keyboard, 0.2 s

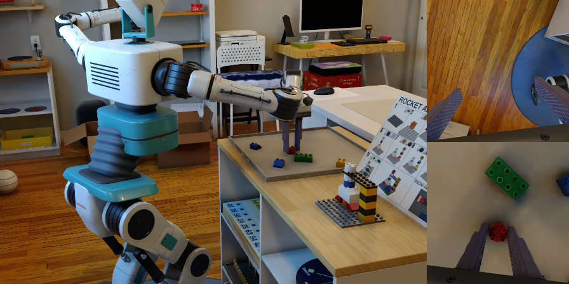R 271 614 1751, 0 100 0, -93 0 -36, 34. L -350 402 2230, 0 100 0, 67 0 -74, 128. Base. Camera 640, -1 32 95, 100 3 0

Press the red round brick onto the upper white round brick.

R> x34
